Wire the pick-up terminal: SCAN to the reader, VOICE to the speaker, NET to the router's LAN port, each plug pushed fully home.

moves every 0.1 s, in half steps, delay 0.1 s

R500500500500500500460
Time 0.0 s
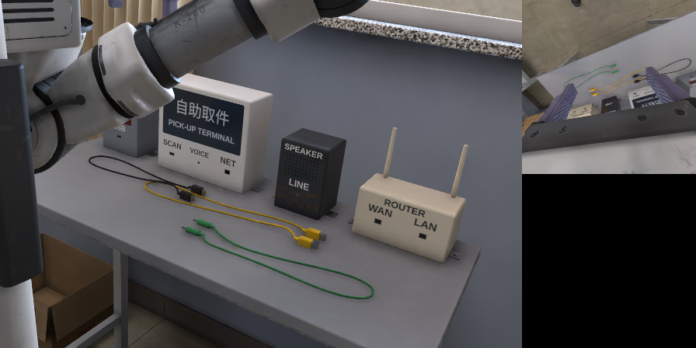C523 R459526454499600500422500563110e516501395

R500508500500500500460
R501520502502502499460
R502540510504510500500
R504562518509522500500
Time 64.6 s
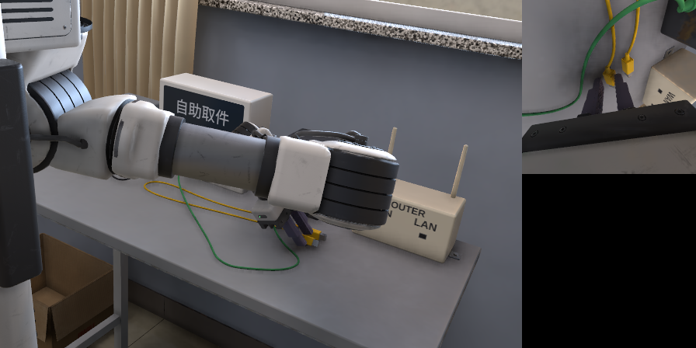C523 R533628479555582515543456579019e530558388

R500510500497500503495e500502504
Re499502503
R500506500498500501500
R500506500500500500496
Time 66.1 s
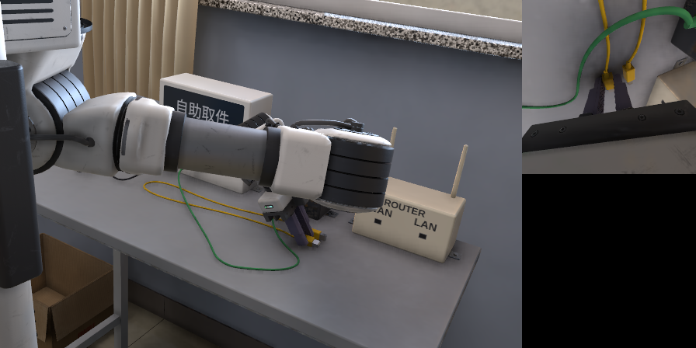C523 R533630480544590495547482586016e530556398

R503514503466500518492
R503508501477500513492
R503502501491500504492
R500492500e501486502
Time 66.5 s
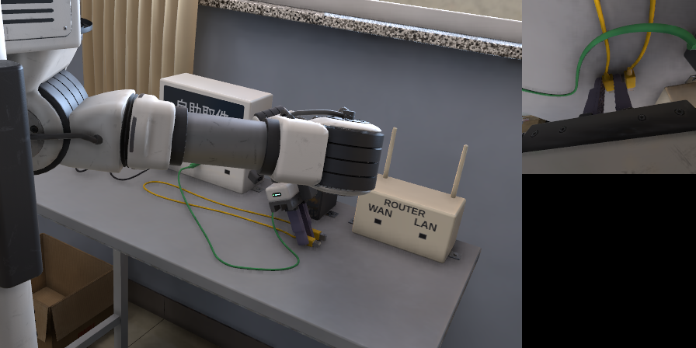C523 R534631480536591480548500588015e530556406

R498482501500498500500
R494464505500492500500
R485454509500484500500
R476450515500474500500
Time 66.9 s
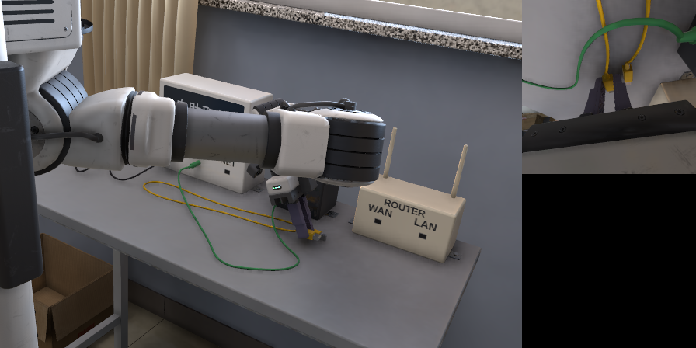C523 R532625481537591483543500590015e530552406

R465454520499464498500
R459462526499460498500e499470507
R454470528499460498500e498472514
R450476530500462500500e497478517
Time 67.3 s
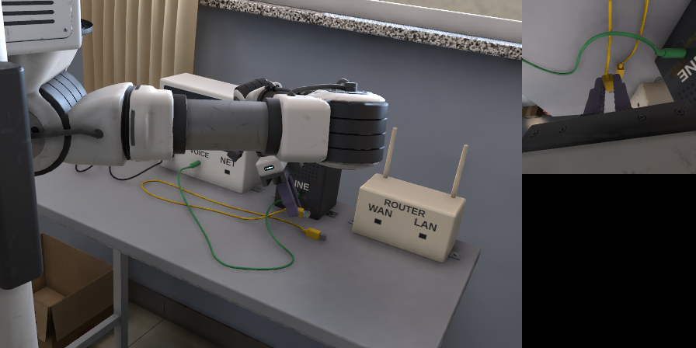C523 R524617486541591493518500598015e530546407

R448480531500462500500e496484520
R447486533500462500500e495490522
R445490534500460500500e495490522
R445492534501460497500
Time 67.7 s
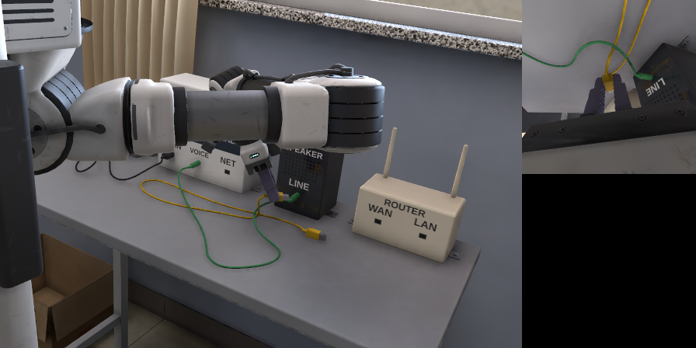C523 R514613493542591504490500600015e529544411

R445494534501460497500
R445498534500462500500
R446500536500462500500e494494525
R446502536502460499500
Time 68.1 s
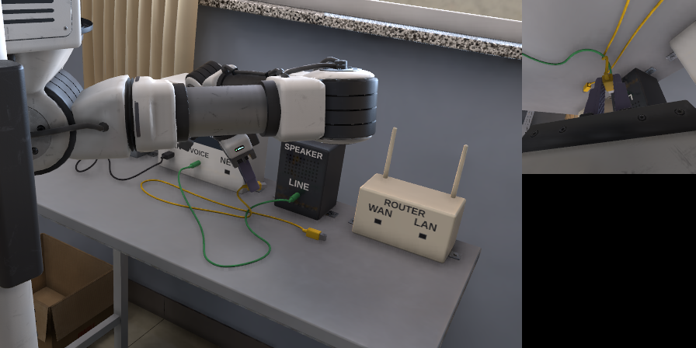C523 R503613500540590516464499593015e528543417

R446504536502460499500
R449508537502460499500
R450510539500460500500e491502528
R450510539502462499500e492500526
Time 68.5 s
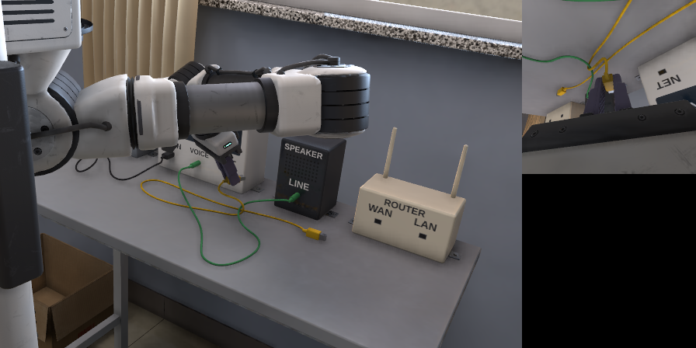C523 R492614508535589528439499579015e526543422

R450512541502462499500e489504529
R454518543502460499500e490512527
R459520545500462500500e490512527
R470524540500468500500e492514521
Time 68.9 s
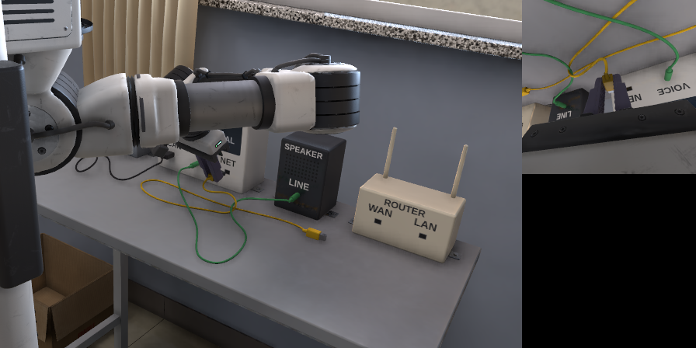C523 R483617517527589537420499560015e524545428

R481524535503476501500e496514520
R492518526e493514514
R499512516500496500500
R503508507
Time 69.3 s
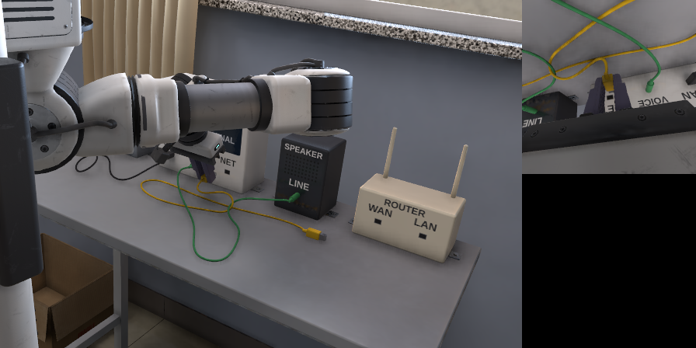C523 R481621522522589541414499551015e523547431

R502504504500500500500
hold
hold
hold
R514498507496500502500
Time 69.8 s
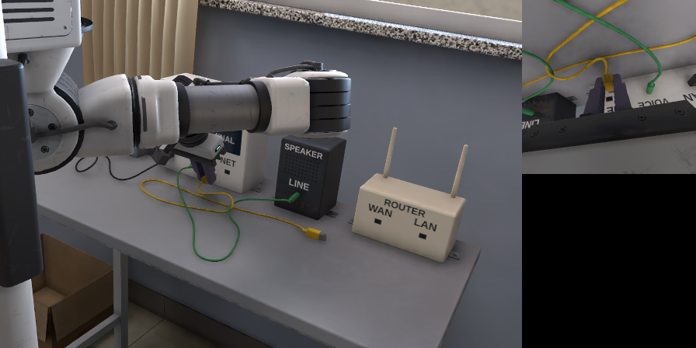C523 R481622523522589541414499551015e523548431

R528498513495500503500
R530498517495500503500
R522500514
R513500514
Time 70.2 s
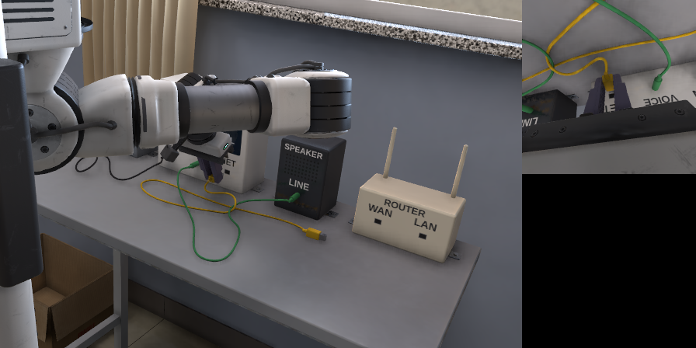C523 R486621525521590538414499551015e523548431

R510500511
R504500509
R503500507e501494506
R503500507
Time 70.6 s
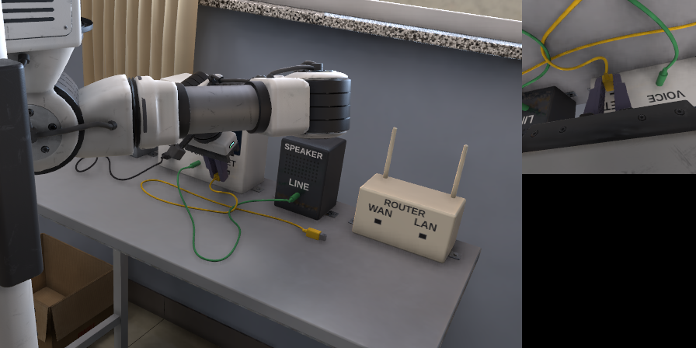C523 R487621527521590538414499551015e523548432

R504500509
R505500511
R507500510
hold
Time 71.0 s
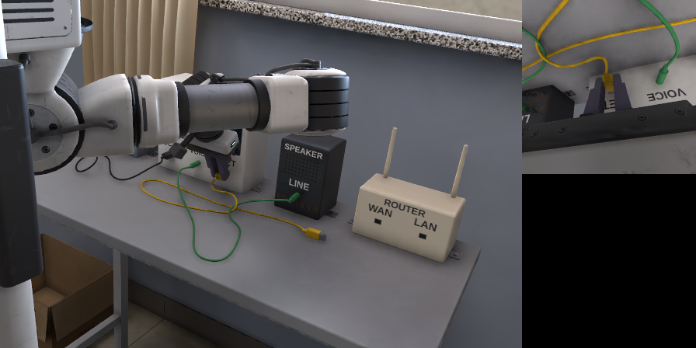C523 R488621529521590538414499550015e522547433

R504500505
hold
hold
R505500506
R508500512502500499500
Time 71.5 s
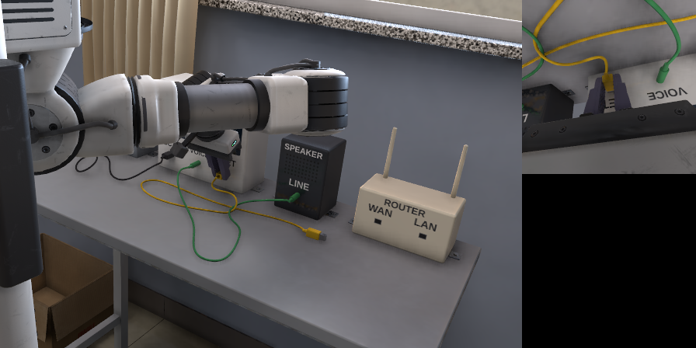C523 R488621529521590538414499550015e522547433

R510502517504502498500
R512502521
R514502520
R513504518504500498500
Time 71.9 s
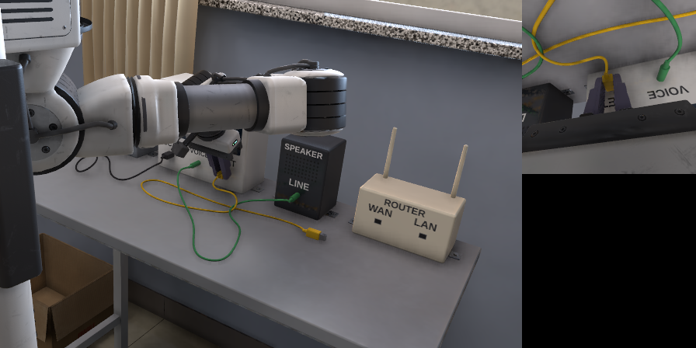C523 R489621531521590537414499551015e522548434

R513504518
R513504518505500497500
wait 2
R508502512504500498500
R504500505502500499500
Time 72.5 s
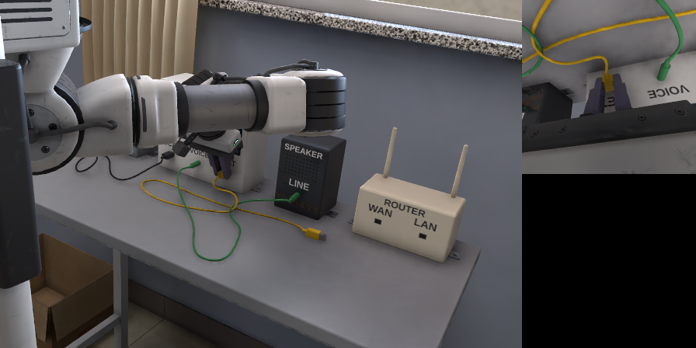C523 R489621531521590537414499550015e522548434

R502500499e501494497
R501500497
R498500496
hold
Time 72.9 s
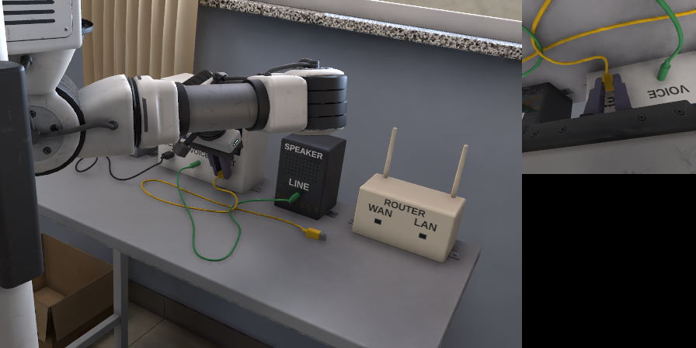C523 R489621531521590538414499550015e522547433

hold
R500500496500500500510
hold
hold
hold
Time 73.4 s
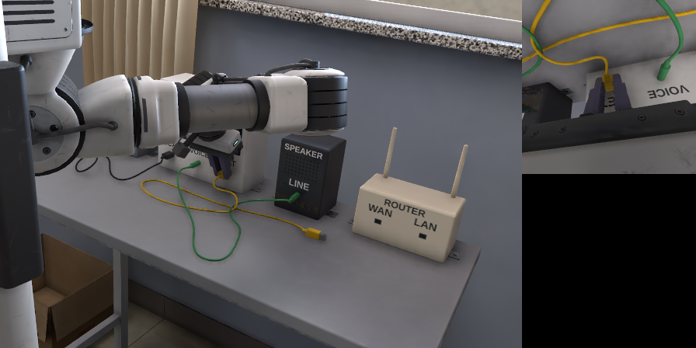C523 R489621530521590538414499550025e522548433

R500500500
hold
R499496498
R498490496
R501480488500502500500
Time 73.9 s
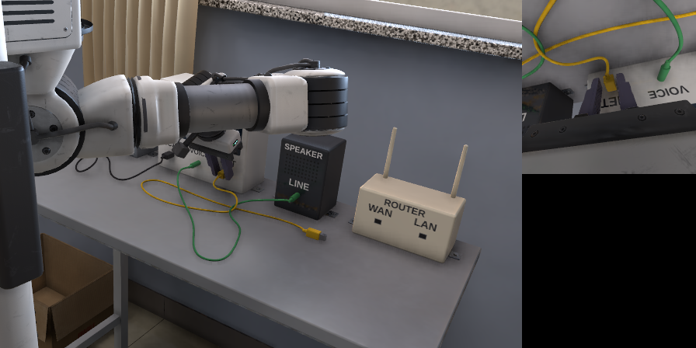C523 R489621530521590538414499550025e522547433

R506472480
R513466472502508504500
R523468465503520505500e515482462
R532474463503530507495e513484465
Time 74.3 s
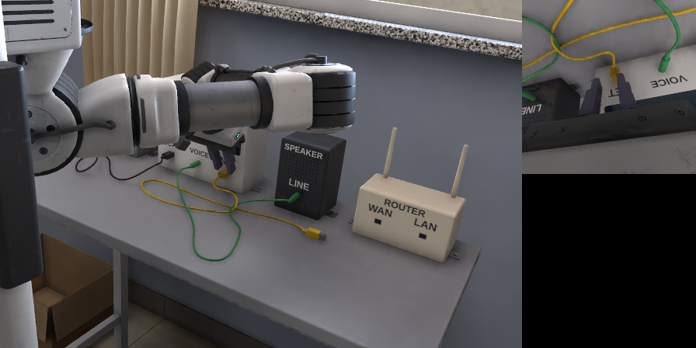C523 R491614524522590538417497556025e524544427

R536478464506534508500
R540482462506536508500
R540486462506536508500
R542488463508536507500e510498460
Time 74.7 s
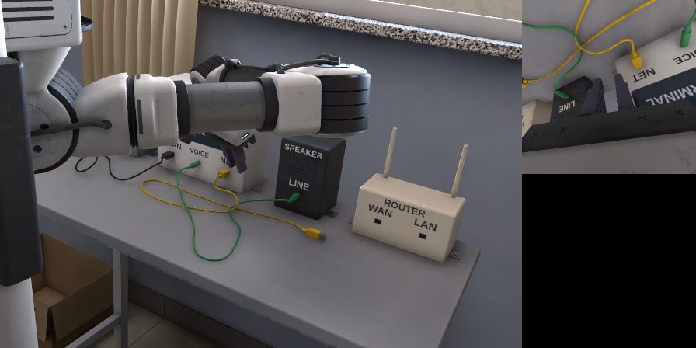C523 R499610517526590535434490574020e527543418

R542492463508538507500
R545494464507538506500
R543496465509536505500
R545498464509536505500
